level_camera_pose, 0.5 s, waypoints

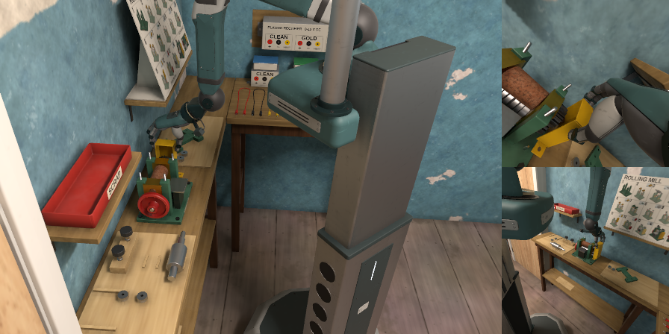R -250 735 1142, -19 97 15, -97 -21 11, 54, tips 15 10 124, 24 79 125, 7 79 125. Base. Camera 890, 1 58 81, 100 -2 0
R438684536481597515403479511054t500500500i500500500m500500500 B500500500

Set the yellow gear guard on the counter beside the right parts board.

R436691552483597517405479522039t501521498i499490499m500490498
